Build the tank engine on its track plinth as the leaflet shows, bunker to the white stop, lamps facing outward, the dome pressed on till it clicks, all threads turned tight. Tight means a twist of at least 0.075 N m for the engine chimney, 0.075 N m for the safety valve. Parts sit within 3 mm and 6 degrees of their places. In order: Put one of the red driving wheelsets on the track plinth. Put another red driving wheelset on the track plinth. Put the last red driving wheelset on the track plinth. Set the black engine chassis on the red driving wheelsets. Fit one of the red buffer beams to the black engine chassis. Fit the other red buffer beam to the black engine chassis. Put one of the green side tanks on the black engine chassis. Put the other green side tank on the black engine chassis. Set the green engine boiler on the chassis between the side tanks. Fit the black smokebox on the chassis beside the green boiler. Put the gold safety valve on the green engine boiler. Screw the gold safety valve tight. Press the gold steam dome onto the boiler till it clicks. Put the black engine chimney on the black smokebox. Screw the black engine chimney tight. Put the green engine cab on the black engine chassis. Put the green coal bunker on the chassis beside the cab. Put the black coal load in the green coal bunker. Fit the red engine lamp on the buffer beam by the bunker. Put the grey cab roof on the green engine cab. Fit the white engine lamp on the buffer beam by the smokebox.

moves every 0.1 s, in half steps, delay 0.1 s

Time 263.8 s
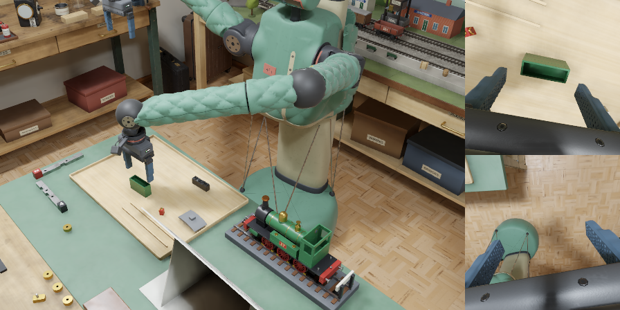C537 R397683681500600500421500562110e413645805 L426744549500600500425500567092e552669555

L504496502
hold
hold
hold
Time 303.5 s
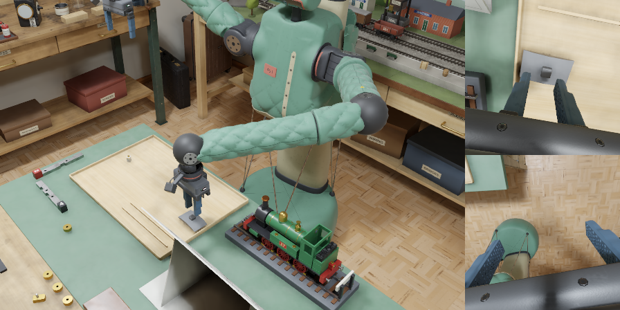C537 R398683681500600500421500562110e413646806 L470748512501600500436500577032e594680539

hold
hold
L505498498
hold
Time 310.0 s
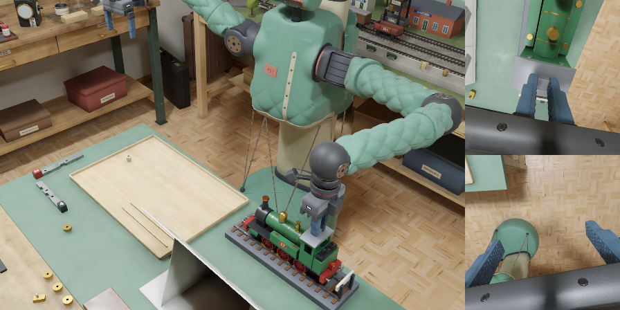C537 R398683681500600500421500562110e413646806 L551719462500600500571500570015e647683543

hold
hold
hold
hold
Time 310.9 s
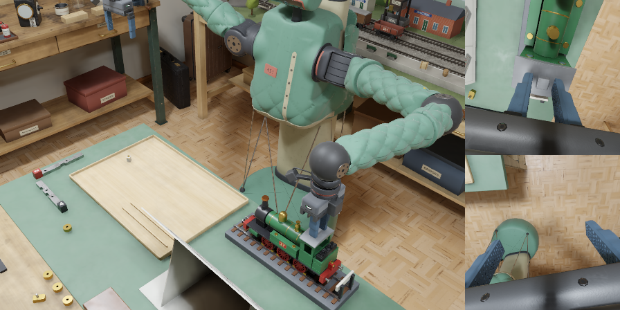C537 R398683681500600500421500562110e413646806 L551719462500600500571500570027e647683543

L501490503
L498474504
L488462512500494500500
L467458533500484500500
L443462553500476500500
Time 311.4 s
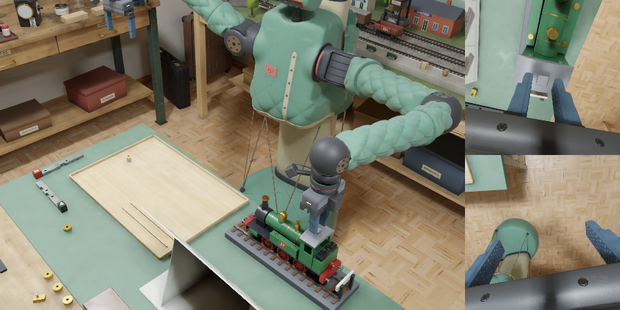C537 R398683681500600500421500562110e413646806 L550716462499600500571500570027e646682543

L423472568500468500500
L414486577500462500500e453482492
L410496582500460500500e452480494
L409500584500458500503e448482494
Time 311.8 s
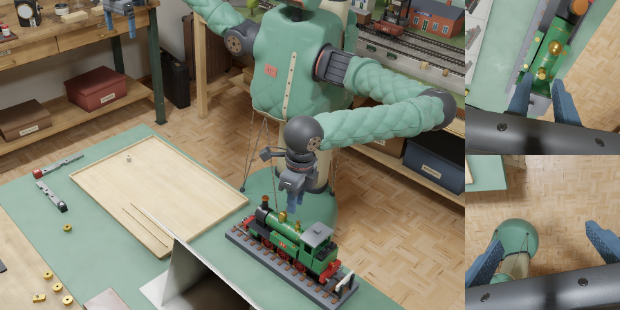C537 R398683681500600500421500562110e413646806 L535710476500600500552500585027e640678543

L412504581500458500500e444486492
L412506581502460501500e440488492
L410508582502460501500e435488492
L412510581500460500500e433490493
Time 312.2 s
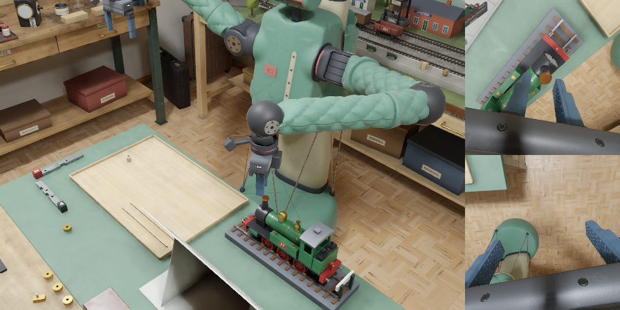C537 R398683681500600500421500562110e413646806 L515711494500600500523500597030e631674542

L411512580499460502500e427486495
L413514579501460503500
L413516579502460501500
L413518579500460500500
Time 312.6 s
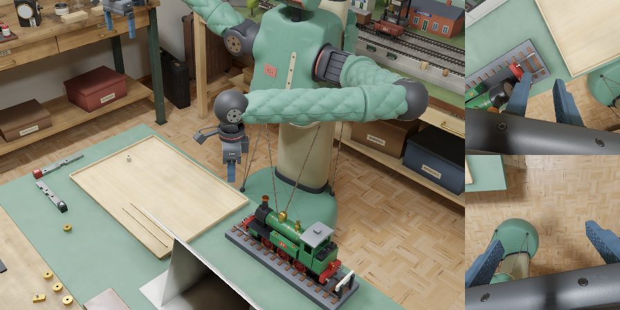C537 R397683681500600500421500562110e413646806 L498714509500600499497501600030e618670542

L413518579500460500500e415488503
L416518578501460503500e415486507
L412518581501460503500
L416520578500460500500
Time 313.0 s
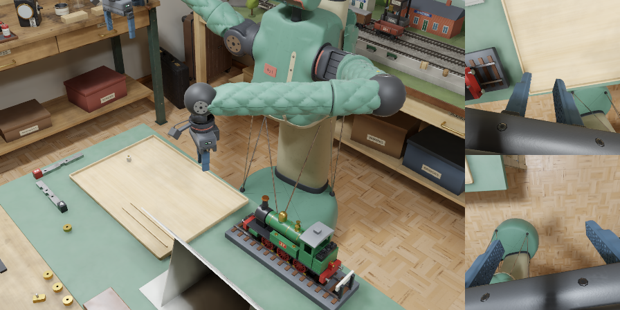C537 R397683681500600500421500562110e413646806 L476719529500600500464500593030e602666543

L413522579500460500500
L414524577499460502500e402496517
L416524578499462502500e401492523
L417524576501462503500
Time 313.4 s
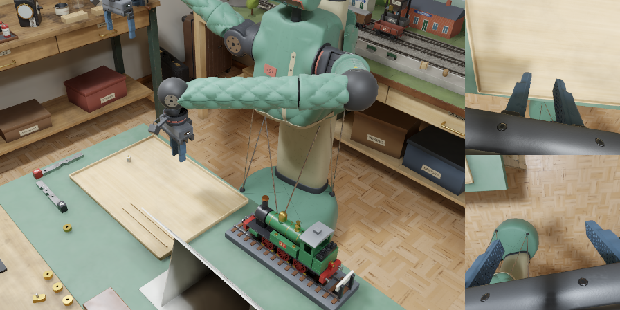C537 R397683681500600500421500562110e413646806 L456724546500600500437500578030e583664546

L417526576502462501500
L418528575500462500500
L414532577500460500500
L417534576499460502500
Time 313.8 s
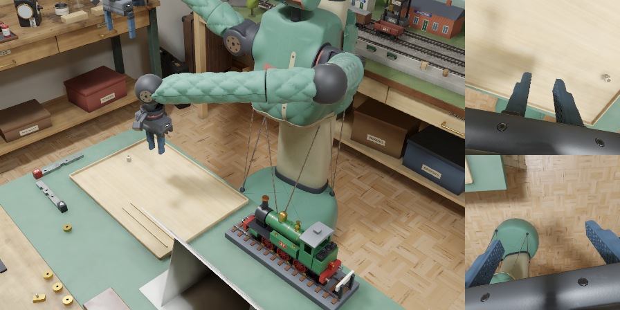C537 R398683681500600500421500562110e413645805 L437731563501600500418500557030e563663552

L416536578499462502500e395514547
L423538573499464502500e401516547
L432542563499468502500e409524544
L444542551501474503500
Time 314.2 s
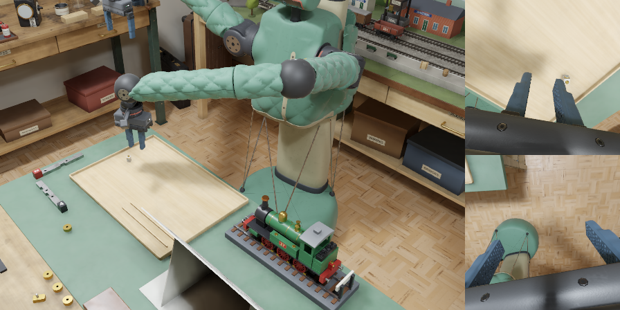C537 R397683681500600500421500562110e413645805 L419739579500600500405500531030e544664562

L465538533502484501500
L484528515500492500500
L498510505
hold
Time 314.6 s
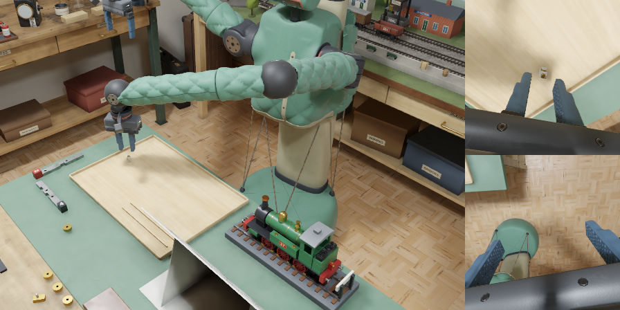C537 R397683681500600500421500562110e413645805 L410748587500600500401500517030e534668567

L504496502
hold
hold
hold
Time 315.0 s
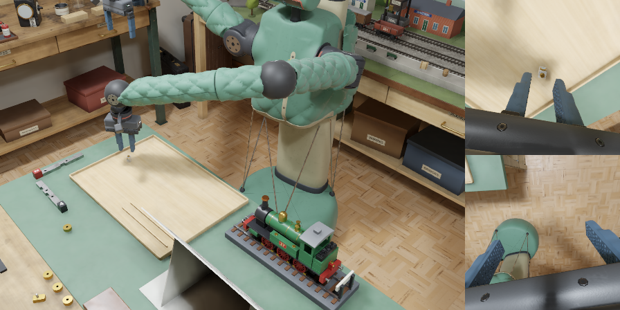C537 R398683681500600500421500562110e414645805 L410748588500600500401500517030e533669567

L505496498
hold
hold
L502496501
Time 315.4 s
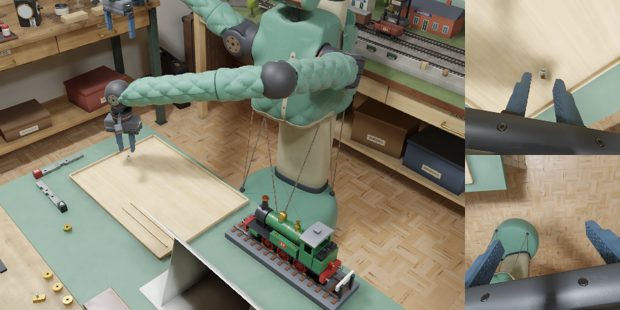C537 R397683681500600500421500562110e413645805 L410748587500600500401500517030e534668567

hold
hold
L502506501500496500500
L501520503499494502500
L500532504499494502500
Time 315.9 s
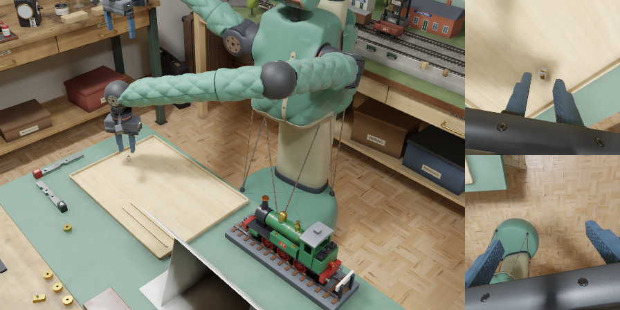C537 R398683681500600500421500562110e413645805 L410750587500600500401500515030e533669567

L501538503
L502534501
L503522499500500500470
L504510500
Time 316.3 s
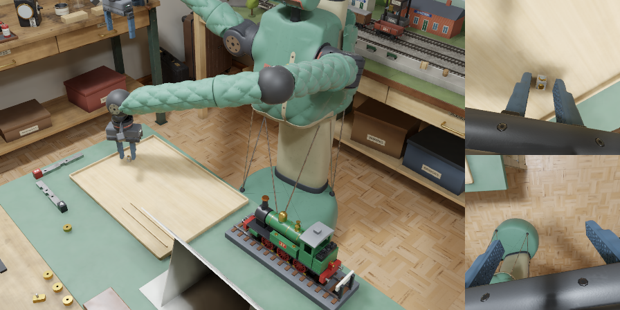C537 R397683681500600500421500562110e413645805 L410757588500600500401500514030e532672566

L504502502
hold
hold
hold
L505478498
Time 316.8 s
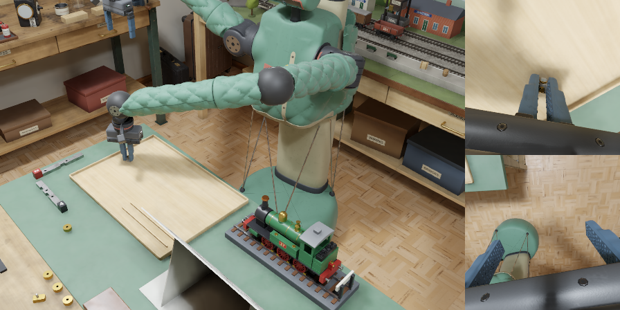C537 R398683681500600500421500562110e413645805 L410759588500600500401500514011e532673566

L510456493500504500500
L530438477500518500500
L554434459500532500500
L573440441502542501500
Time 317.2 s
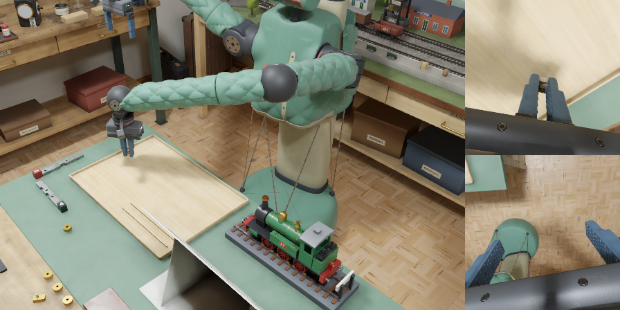C537 R397683681500600500421500562110e413645805 L411753587500600500401500517011e536670565

L584452433500550500500e574496459
L586462432500552500500e573500461
L589466431501554498500e577506461
L590470429501554498500
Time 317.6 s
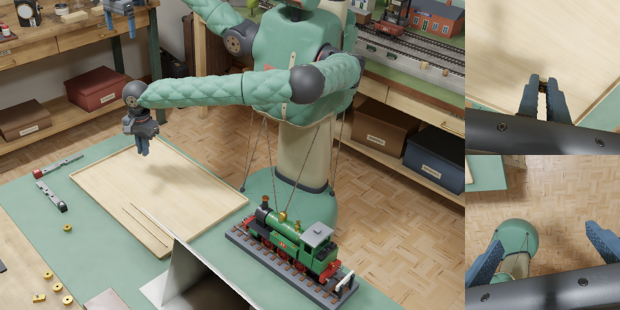C537 R398683681500600500421500562110e413645805 L429741572499600500415499552011e554666555

L588474428500552500500
L591476425500554500500
L590480429500554500500
L592482428498556499500e577518476
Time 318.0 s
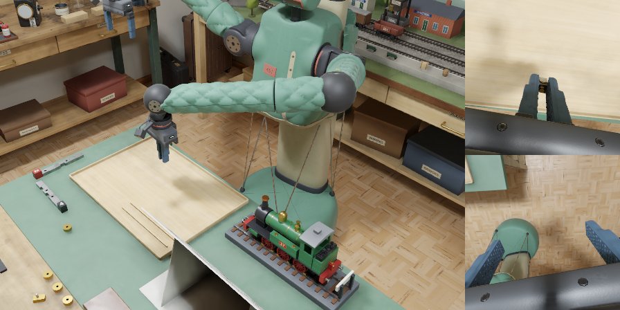C537 R398683681500600500421500562110e413645806 L448735556499600500442499582011e574668547

L592482428500556500500e575514481
L591482427501556498500
L590486429500554500500
L591488425500554500500
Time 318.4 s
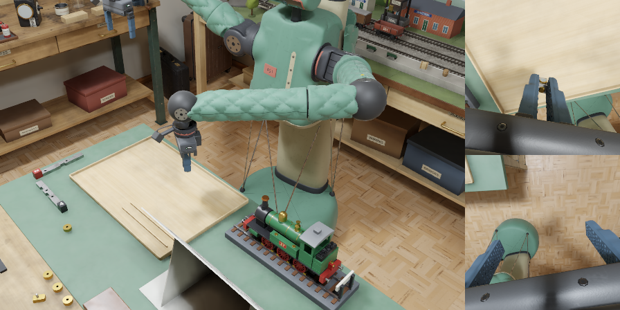C537 R398683681500600500421500562110e413646806 L467732540500600500481499598011e594671542

L591490427500554500500
L590494429498554499500e562522493
L590494429498554499500e563520496
L590494429500556500500e561524497
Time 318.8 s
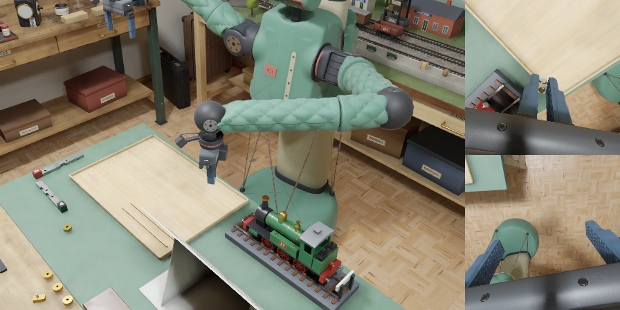C537 R398683681500600500421500562110e413646806 L484731525499600501517500599011e612676540

L591500427500556500500e560526499
L586504432500550500500e551528499
L575508442500544500500e539522500
L555514457498534499500e527522499
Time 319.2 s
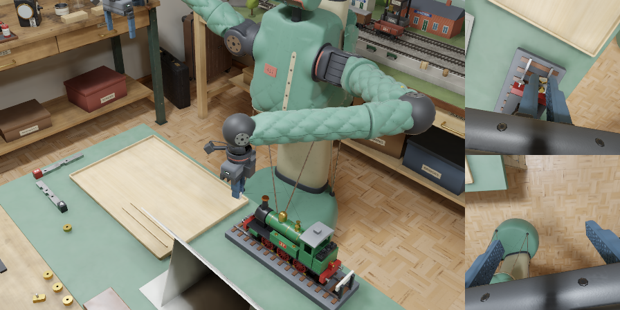C537 R398683681500600500421500562110e413646806 L504731508499600501558500581011e627681540

L534516474498520499500e510516498
L516510490e497512497
L505500498500502500500e488504497
Le488502497
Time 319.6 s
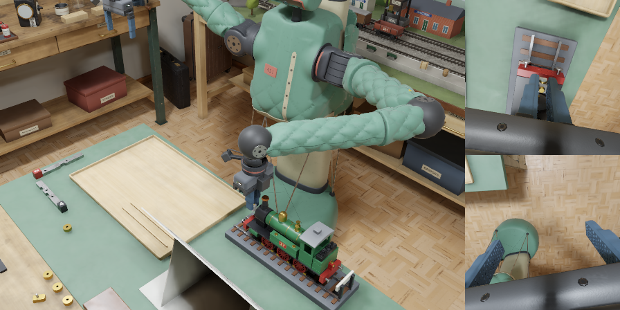C537 R398683681500600500421500562110e413646806 L513734501500600500571500570011e633684540

hold
hold
hold
L502498501
L501498503
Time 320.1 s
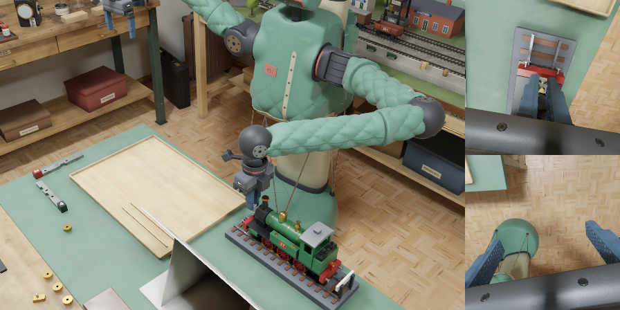C537 R398683681500600500421500562110e413646806 L513734501500600500571500570011e634684540

hold
L501498503
hold
hold
hold
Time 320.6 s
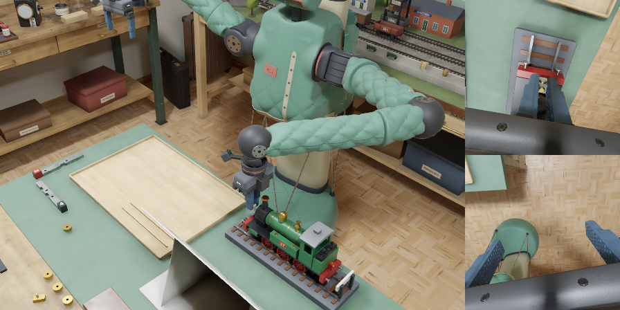C537 R398683681500600500421500562110e413646806 L512734501500600500571500570011e633684540

L503500499
L503504499
L505508498
L505508498
L505508498
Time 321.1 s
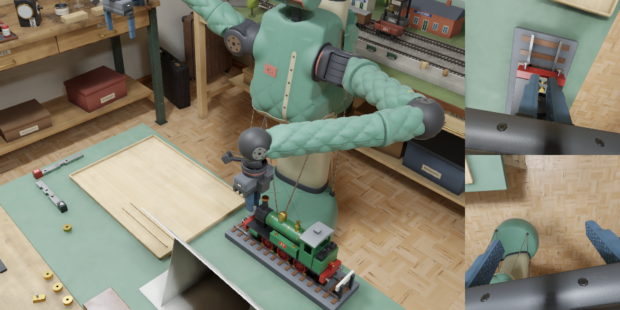C537 R398683681500600500421500562110e413646806 L513736501500600500571500570011e634684540

L505506498
L503506497
L503508499
L502510501
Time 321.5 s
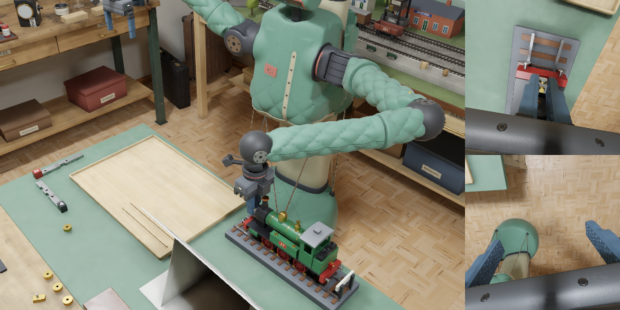C537 R398683681500600500421500562110e413646806 L513738500500600500571500570011e634685540

L502510501
L502508501
L502498501
hold
hold
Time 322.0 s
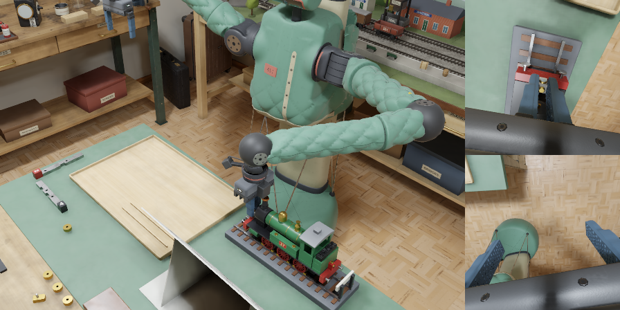C537 R398683681500600500421500562110e413646806 L513739500500600500571500570011e634686539

L504498502
hold
hold
L502498501500500500512
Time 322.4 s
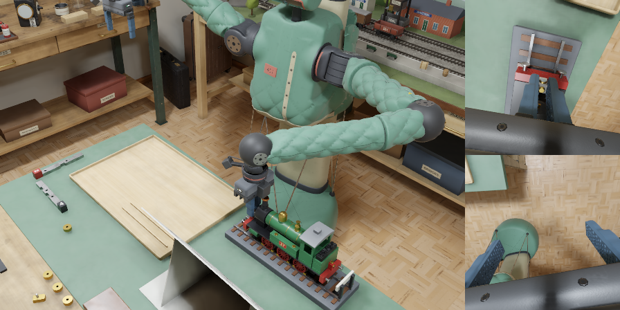C537 R398683681500600500421500562110e413646806 L513739500500600500571500570011e634686539

hold
hold
hold
L504494502500500500530
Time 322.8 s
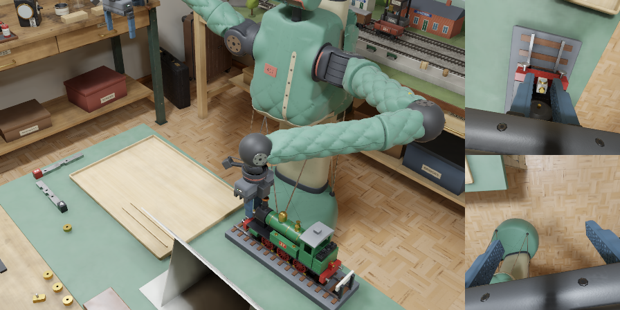C537 R398683681500600500421500562110e413646806 L513740500500600500571500570023e634686539

L504478502
L503456503
L507426510
L513400515
